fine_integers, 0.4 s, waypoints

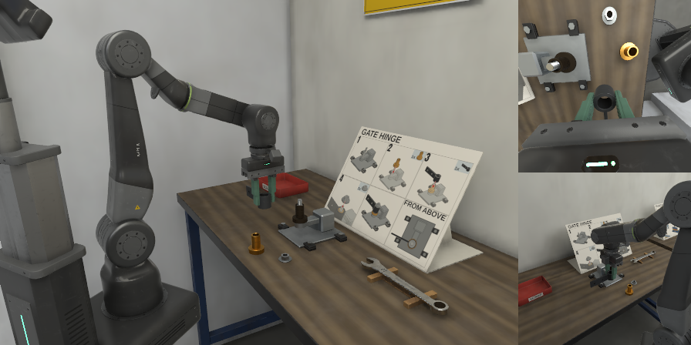R 364 -224 112, 0 1 -100, -84 54 1, 37. Base. Camera -560 -762 507, 82 49 -29, 50 -87 -5
36412,-22422,11195,-14980,27545,146,3658,0,0,0

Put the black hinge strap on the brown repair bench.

35544,-19747,4493,-14936,27430,368,0,-21,-12,0
